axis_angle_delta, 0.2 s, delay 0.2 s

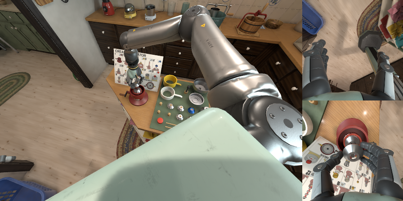R 608 -176 183, 0 1 -100, 4 100 1, 49, tips 0 -33 145, 23 27 146, 0 34 147, -23 28 146. L 348 439 364, 0 0 -100, 0 -100 0, 126, tips 0 76 145, 23 -74 147, 0 -74 147, -23 -74 147. Base. Head -29 57. Camera 116 -31 739, 47 -26 -84, -48 -88 0

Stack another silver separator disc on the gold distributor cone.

right position: -0.1 -0.1 -3.7; rotation: 0.32 -0.94 -0.08 0.2; gripper: 3.4; thumb: 0.0 0.5 -0.1; index: 0.0 0.0 0.0; middle: 0.0 -0.7 -0.1; ring: 0.0 -0.1 0.0
left position: 0.0 -0.1 0.0; rotation: 0.66 -0.75 -0.04 0.1
base: 0.0 0.0 0.0
